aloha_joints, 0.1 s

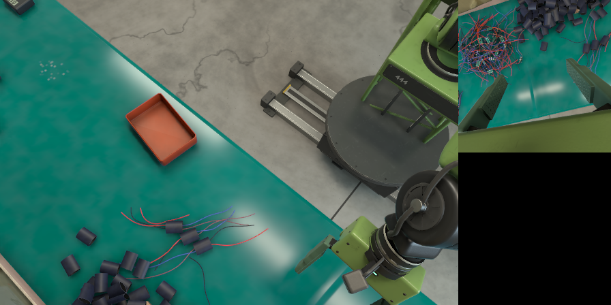R joints -7 21 118 -39 14 -136, 805 60 1017, 52 -8 -85, -4 -100 7, 104. Torso joints 527. Base. Camera 919 -50 1657, -27 -24 -93, -65 76 -1
[-0.128, 0.359, 2.060, -0.676, 0.236, -2.368, 1.00, 0.527, 0.000, 0.000, 0.000]

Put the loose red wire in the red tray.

[-0.128, 0.359, 2.060, -0.676, 0.236, -2.368, 1.00, 0.527, 0.000, 0.000, 0.000]
